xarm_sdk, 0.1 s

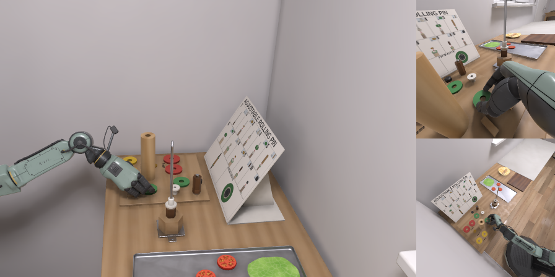R 681 -177 830, 67 6 -74, 9 -100 0, 20, tips 20 28 149, 20 81 150, 8 53 84, -13 48 75. Camera 192 -1276 1643, 49 74 -46, 85 -52 6
arm.set_servo_cartesian([681.2, -177.5, 830.4, -179.8, -42.2, 5.0])
arm.set_gripper_position(145)
arm.move_thumb(20.3, 28.3, 149.0)
arm.move_index(20.3, 81.3, 150.1)
arm.move_middle(8.5, 52.8, 84.0)
arm.move_ring(-13.3, 48.5, 74.9)

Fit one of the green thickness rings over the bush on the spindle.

arm.set_servo_cartesian([681.3, -177.5, 832.8, -179.9, -42.1, 5.0])
arm.set_gripper_position(38)
arm.move_thumb(20.2, 40.4, 146.7)
arm.move_index(21.6, 69.7, 147.4)
arm.move_middle(8.4, 52.7, 80.2)
arm.move_ring(-13.3, 49.0, 71.9)
